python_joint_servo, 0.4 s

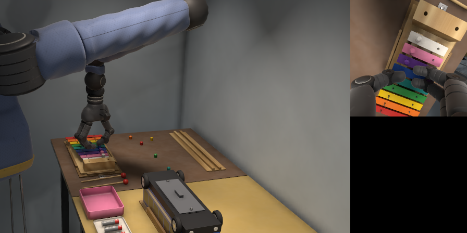R joints 105 14 -117 121 -63 0 23, 564 39 48, 1 0 -100, -99 15 -1, 13, tips 0 -18 157, 15 18 160, -15 17 159. Torso joints 651. Base. Camera -525 -1239 719, 74 60 -31, 65 -76 6
arm.servo_j([1.828, 0.239, -2.039, 2.116, -1.105, 0.000, 0.396])
arm.gripper.move(0.013)
arm.move_thumb(0.000, -0.018, 0.157)
arm.move_index(0.015, 0.018, 0.160)
arm.move_middle(-0.015, 0.017, 0.159)
torso.move(0.651)
base.move(0.000, 0.000, 0.000)

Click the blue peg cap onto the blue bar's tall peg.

arm.servo_j([1.875, 0.359, -2.047, 2.135, -1.117, 0.053, 0.296])
arm.gripper.move(0.018)
arm.move_thumb(0.000, -0.021, 0.160)
arm.move_index(0.015, 0.019, 0.160)
